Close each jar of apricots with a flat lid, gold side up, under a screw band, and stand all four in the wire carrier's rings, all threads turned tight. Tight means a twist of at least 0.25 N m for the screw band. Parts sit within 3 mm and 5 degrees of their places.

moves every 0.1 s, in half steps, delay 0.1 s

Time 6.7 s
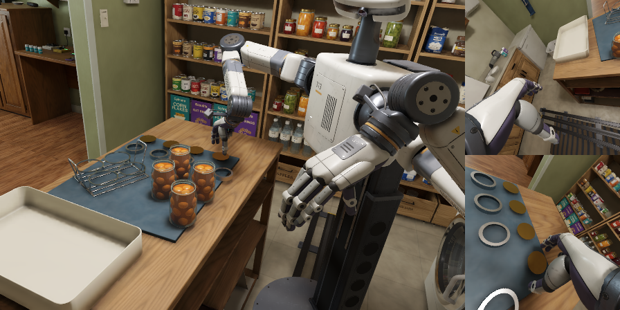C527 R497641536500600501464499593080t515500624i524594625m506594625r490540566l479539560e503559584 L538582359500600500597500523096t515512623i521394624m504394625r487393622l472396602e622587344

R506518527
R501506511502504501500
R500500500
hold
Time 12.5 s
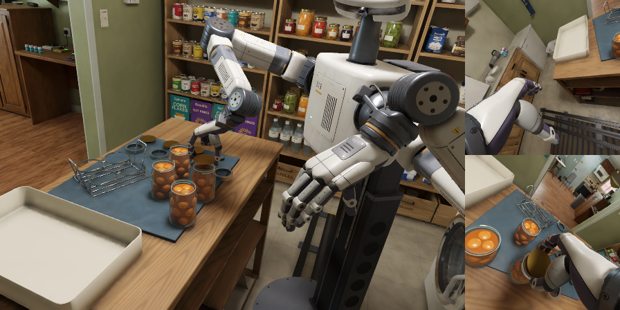C527 R486623474499600501410499544065t515507624i524587625m506587626r490540564l478539558e488543535 L538582359500600500597500523096t515512623i521394624m504394625r487393622l472396602e622587344

R500514500
Rt499502500m500499500
Rt500501500
Rt500499500i500501500m500501500
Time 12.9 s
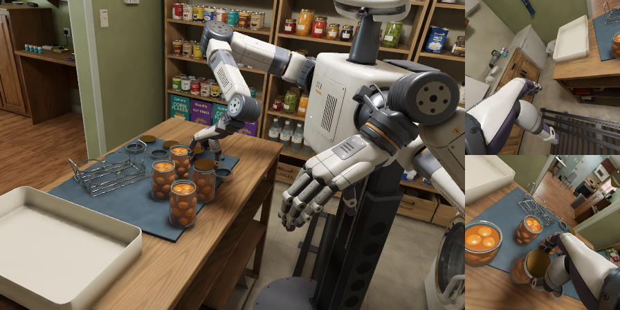C527 R486626474499600501410499544065t515507624i524587625m506587626r490540564l478539558e488544535 L538582359500600500597500523096t515512623i521394624m504394625r487393622l472396602e622587344

Rt500496500i500504500m500503500
R500500500t500494500i500506500m500506500
Rt500493500m500506500r500500501l500500501
hold
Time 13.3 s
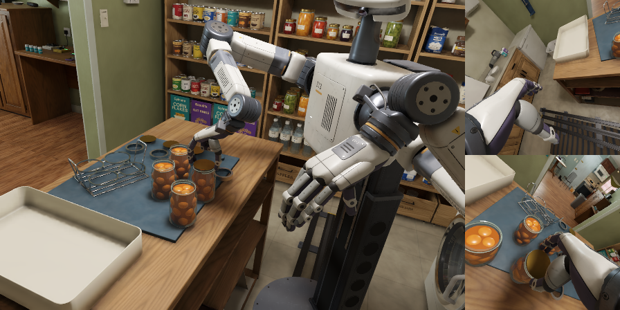C527 R486626474499600501410499544072t515504624i524591626m506590626r490540564l478539558e488544535 L538582359500600500597500523096t515512623i521394624m504394625r487393622l472396602e622587344

Rt500498500r500500502
hold
Rl501500501
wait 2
R502484507500504500500t500496500i500505500m500504500
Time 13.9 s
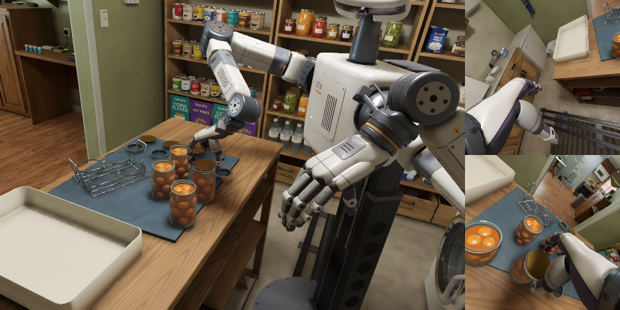C527 R486626474499600501410499544079t515500624i524593625m506594626r490540566l479539560e488544535 L538582359500600500597500523096t515512623i521394624m504394625r487393622l472396602e622587344

R507474517500508500500
R519488541500516500500
R529516563502520501500
R533538577502522501500
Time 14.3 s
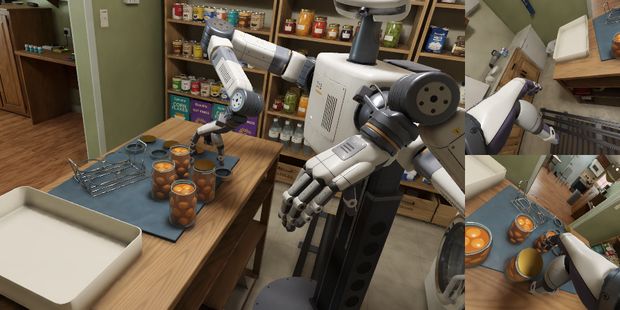C527 R489623480499600501414498551088t515496624i524598625m506598626r490540566l479539560e488542537 L538582359500600500597500523096t515512623i521394624m504394625r487393622l472396602e622587344

R531550576500522500500
R532556574500522500500
R532558573500522500500
R532556568500520500500
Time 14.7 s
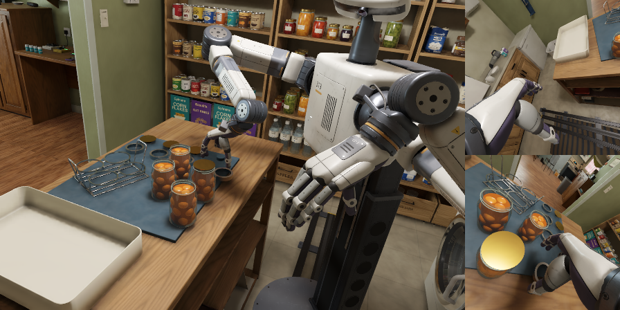C527 R496635497498600501424498565088t515496624i524598625m506598626r490540566l479539560e488551547 L538582359500600500597500523096t515512623i521394624m504394625r487393622l472396602e622587344

R528554565500518500500
R522542553502514501500
R517532539502510499500
R511516520
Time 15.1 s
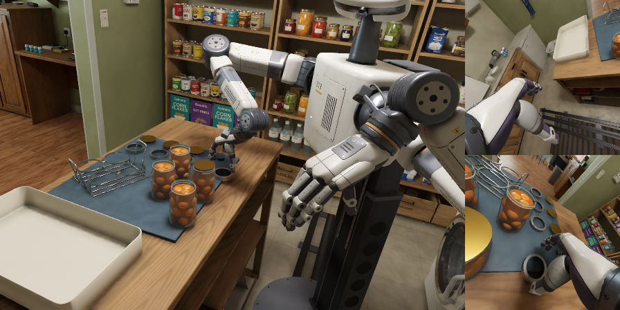C527 R501644508498600502431498573088t515496624i524598625m506598626r490540566l479539560e488557552 L538582359500600500597500523096t515512623i521394624m504394625r487393622l472396602e622587344

R505506506500502500500
R500500500
hold
hold
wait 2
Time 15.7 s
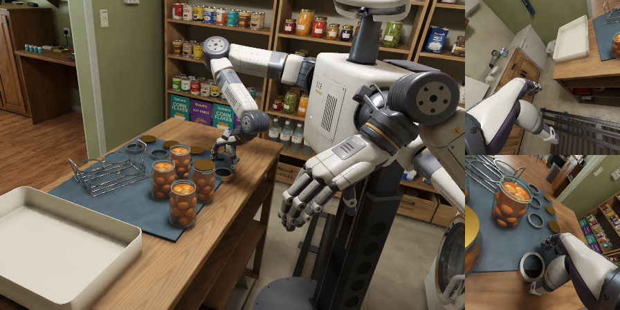C527 R502645510498600502432498574088t515496624i524598625m506598626r490540566l479539560e488559554 L538582359500600500597500523096t515512623i521394624m504394625r487393622l472396602e622587344

R498516499
R498530499e495512488
R499538498e494518486
R499536498498500499500
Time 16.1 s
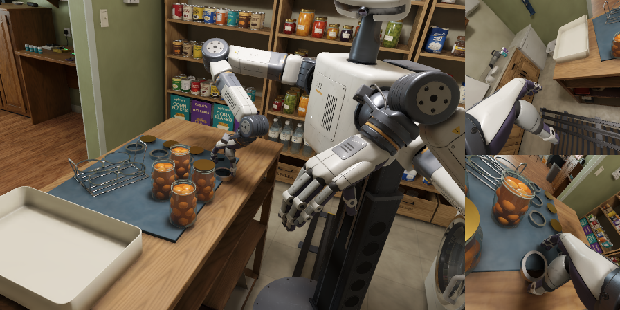C527 R501649510498600502432498574088t515496624i524598625m506598626r490540566l479539560e488561553 L538582359500600500597500523096t515512623i521394624m504394625r487393622l472396602e622586344

R500524500
hold
hold
Rt500507500i499494500m500495500
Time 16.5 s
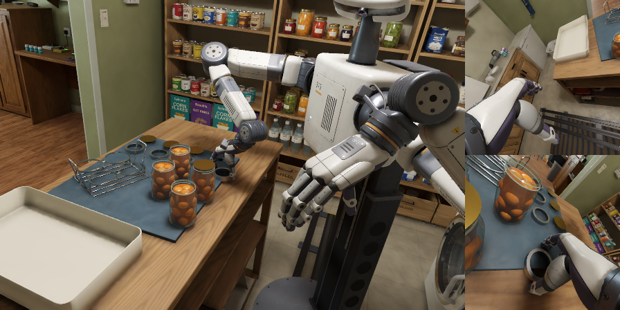C527 R501653509499600501432498574088t515496624i524598625m506598626r490540566l479539560e487563551 L538582359500600500597500523096t515512623i521394624m504394625r487393622l472396602e622587344

Rt500513500i499488500m500489500
Rt500512500i500489500m500489500
Rt500503500i500499500m500499500
Rt500509500i500497500m500498499r500500498l500500498
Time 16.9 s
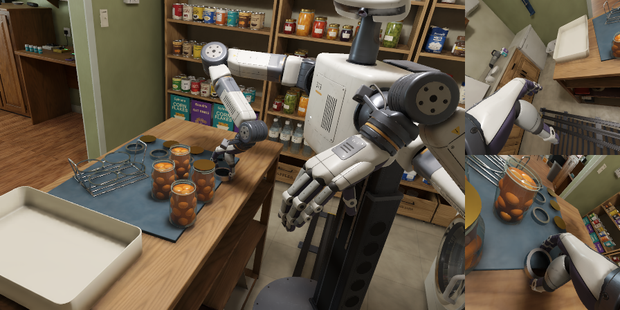C527 R501653509499600501432498574069t515505624i524589625m506589626r490540566l479539560e487563551 L538582359500600500597500523096t515512623i521394624m504394625r487393622l472396602e622587344

Rt501518499i499493500m500493499r500500497
Rt501521499i499489500m500489499l500500497
Rr500500497
Rt501522498i499487500m500487499r500500497l501501498
Rr500500497l501501498
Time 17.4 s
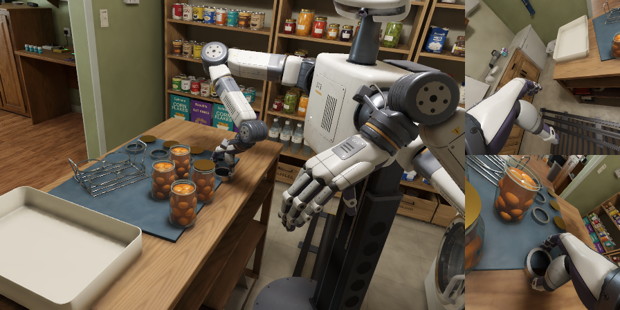C527 R501653509499600501432498574066t515508624i524589625m506589625r490540563l479540557e487563551 L538582359500600500597500523096t515512623i521394624m504394625r487393622l472396602e622587344

Rr500500497l501501498
R501496498t501523498l500500498
R501476498502494501500r500501497l500500498
R499452498502484501500
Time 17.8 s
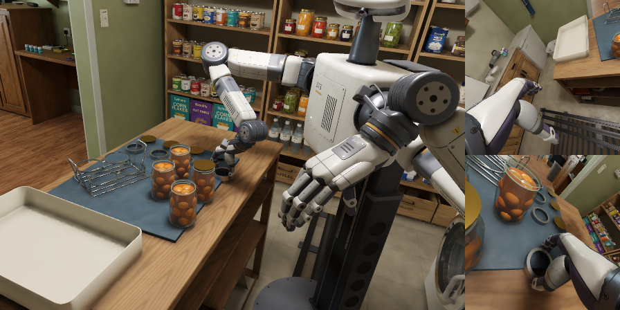C527 R501653509499600501433498574066t515507625i524588626m506588625r490540560l479541554e487563551 L538582359500600500597500523096t515512623i521394624m504394625r487393622l472396602e622587344

R496422493503474503500l500501498
R495404484503468505500
R490402470503464505500m501489498r500501499
R484408457503462505500
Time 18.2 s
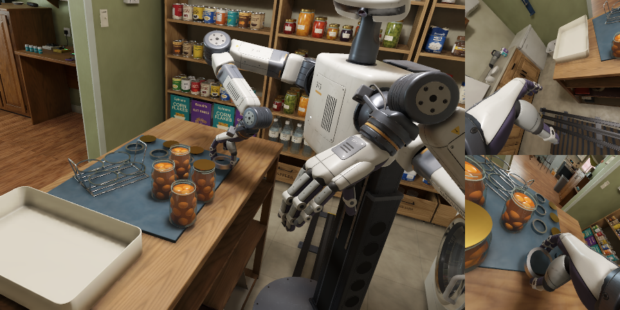C527 R500636507496600502420495559066t515507625i524588626m506588625r490541557l478541552e490548554 L538582359500600500597500523096t515512623i521394624m504394625r487393622l472396602e622587344

R478420443503460505500
R473434431503460505500r499501499l500500499
R468448419503462505500
R464460412503462505500e504462459
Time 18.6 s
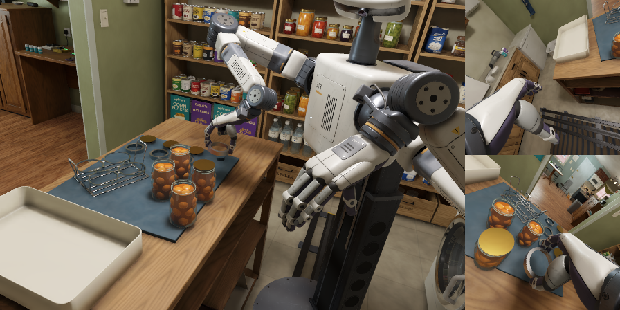C527 R496621497492600503408492537066t515507625i524588626m506588625r490542557l478542551e492538552 L538582359500600500597500523096t515512623i521394624m504394625r487393622l472396602e622587344

R464470412500462506500
R468480419500462506500
R479500446499470504500
R487514469499478504500
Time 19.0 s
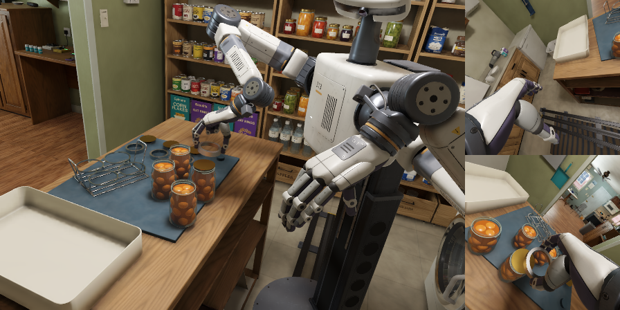C527 R489614479488599502401488510066t515507625i524588626m506587625r490542556l478541551e492532544 L538582359500600500597500523096t515512623i521394624m504394625r487393622l472396602e622587344

R495514488499488502500
hold
R500500500
hold
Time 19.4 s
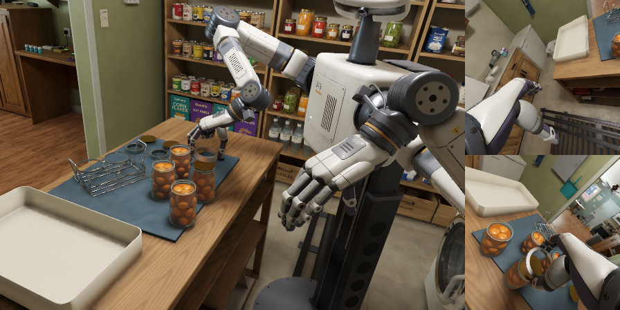C527 R487616474486599501401486500066t515507625i524588626m506587625r490542556l478541551e492534543 L538582359500600500597500523096t515512623i521394624m504394625r487393622l472396602e622587344

hold
hold
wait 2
R501522502
R503542505
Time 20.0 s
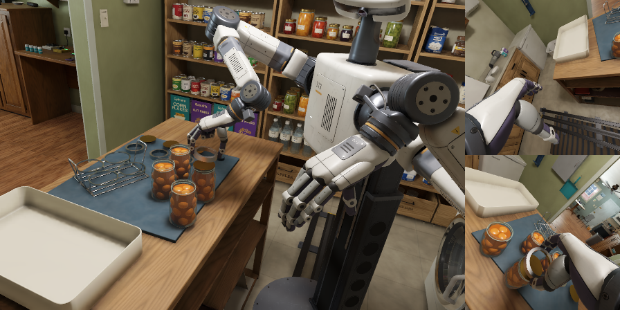C527 R487616474486599500401486500066t515507625i524588626m506587625r490542556l478541551e492534543 L538582359500600500597500523096t515512623i521394624m504394625r487393622l472396602e622587344

R501540504498500499500
R498522501
R496510501
R492504500
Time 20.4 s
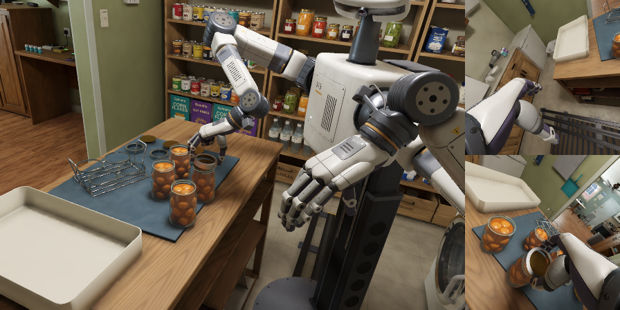C527 R487623475486599500401486500066t515507625i524588626m506587625r490542556l478541551e490539542 L538582359500600500597500523096t515512623i521394624m504394625r487393622l472396602e622587344

R492502500500500492500
R492504500501500484500
R494508498500500481500
R498510499499500483500
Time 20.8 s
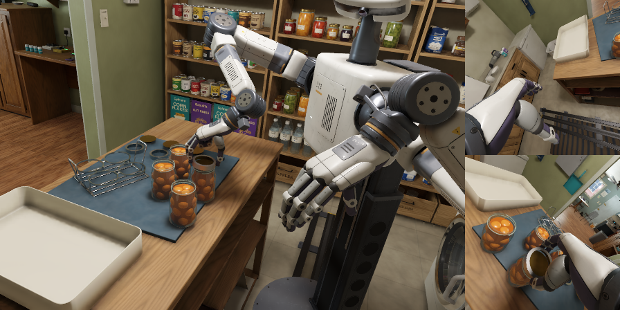C527 R486624475492600500400492500066t515507625i524588626m506587625r490542556l478541551e490539544 L538582359500600500597500523096t515512623i521394624m504394625r487393622l472396602e622587344

R500508500
Rt502523497i497487499m501490499r500501500
hold
hold
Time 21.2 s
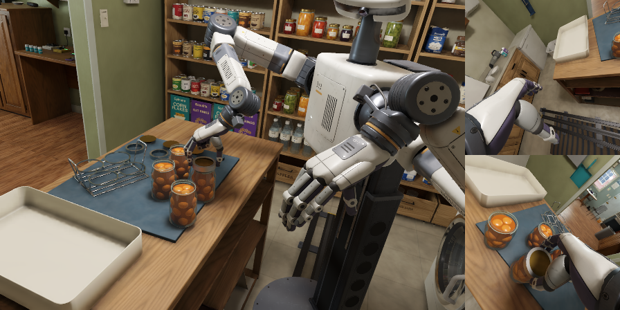C527 R486625475499600499400499501066t515507624i524588625m506587625r490543556l478541551e490540546 L538582359500600500597500523096t515512623i521394624m504394625r487393622l472396602e622587344

hold
Rt502522498i498488500m501491499
Rt502521499i498489500
Rt502519499i498490500m501492500
Rm501493500
hold
R500504500501504498500t502521498i498489500m500491499
R499504502501534498500
R500504500500568500500t502522498i499488500e488508436
R500504500500594500500t501521498
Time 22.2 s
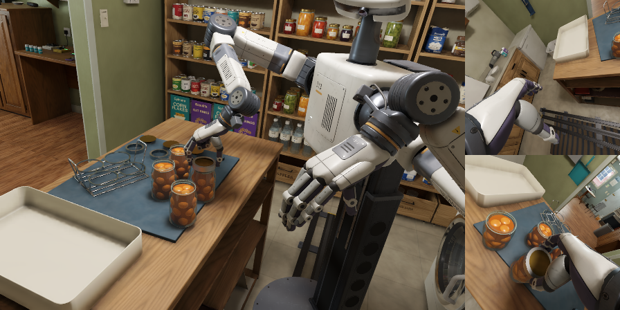C527 R486625475500600499400500509066t516507624i523588625m506587625r490543556l478541551e490540544 L539582359500600500597500523096t515512623i521394624m504394625r487393622l472396602e622587344

R500504500502606501500
R500504500502610499500e495516427
R500504500501610498500e502502438
R499504502500610500500
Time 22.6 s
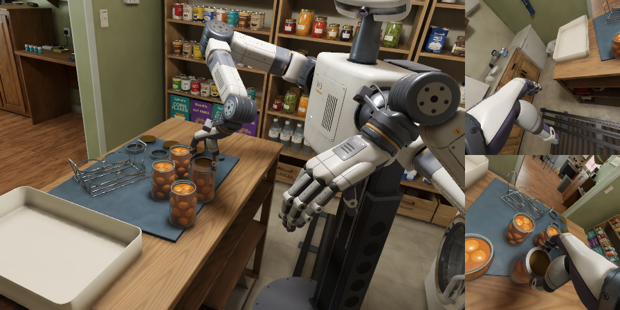C527 R486626475500600500430500572066t516507624i523588625m506587625r490543556l478541551e488543529 L538582359500600500597500523096t515512623i521394624m504394625r487393622l472396602e622586344

R501504502500610500500t501520499i499490500m500492500
R501504502501610498500
R501504502501610498500e494528500
R501504502500612500500
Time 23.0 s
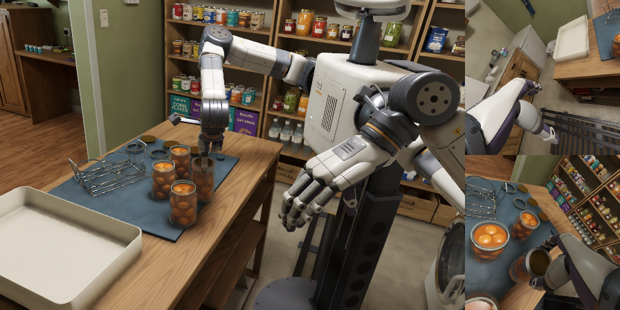C527 R486626475500600500501500600066t516507624i523588625m507587625r490543556l478541551e487547523 L538582359500600500597500523096t515512623i521394624m504394625r487393622l472396602e622587344

R502504501500610500500t501523498i499489500m500491499
R502504501500610500500
R502504501500610500500
R501504502500610500500e499510565
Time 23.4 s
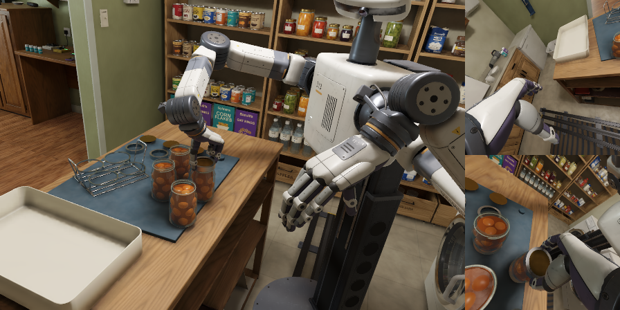C527 R486626475499600500572500569066t516507624i523587625m507587625r490543556l478541551e486552528 L538582359500600500597500523096t515512623i521394624m504394625r487393622l472396602e622587344

R501504502501610498500
R502504501501608498500
R502504501500610500500
R502504501500612500500
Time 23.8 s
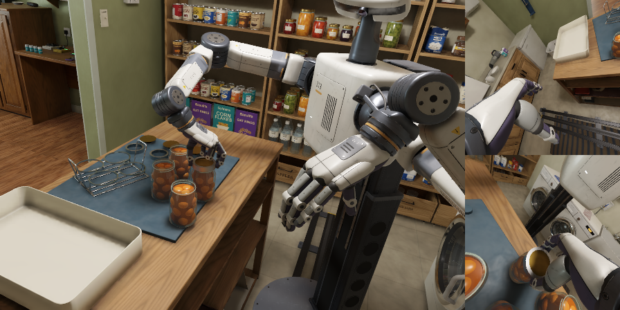C527 R486626475500600501599500489066t515507624i523587625m507587625r490543556l478541551e487553548 L538582359500600500597500523096t515512623i521394624m504394625r487393622l472396602e622587344

R502504501498610499500
R502504501498610499500
R502504501500610500500t502524498i499488500m499491499
R504504499500602500500
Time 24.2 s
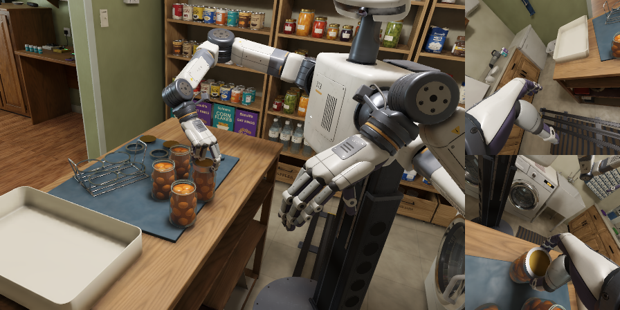C527 R485626475500600500570500429066t515507624i523588625m507587625r490543556l478541551e492551562 L538582359500600500597500523096t515512623i521394624m504394625r487393622l472396602e622587344

R502502499498588499500t501519499i499491500m500493499
R502502499498554499500t500506500i500497500m500498500
Rt500499500i500501500m500501500
Rt500497500i500503500m500503500
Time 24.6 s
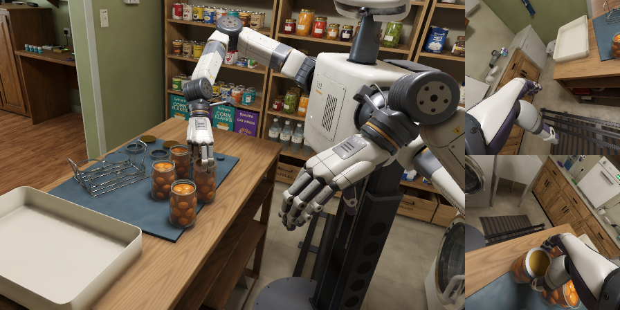C527 R486626475500600500517499401067t515506624i523588626m507587625r490543556l478541551e497542569 L539582359500600500597500523096t515512623i521394624m504394625r487393622l472396602e622587344

R500502500500500500500t501496500i500506500m500505500
Rt501493500i500507500m500508500r500498503l500499504
Ri500504500m500506500r500497504l500499503
Rt500497500r500498506l501498505
